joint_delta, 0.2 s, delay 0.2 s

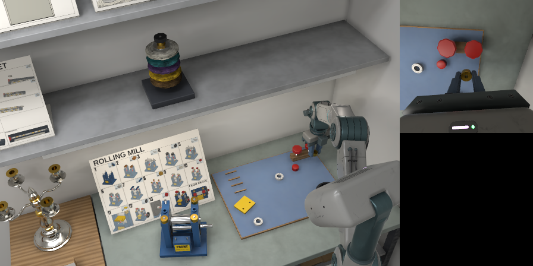R joints 24 52 5 73 -5 54 -25, 648 -230 86, 1 0 -100, 12 -99 0, 25. Torso joints 579. Base. Camera -442 553 1417, 71 -20 -68, -33 -94 -6

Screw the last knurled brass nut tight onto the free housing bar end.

R497424598622420473301475 T501 B500500500
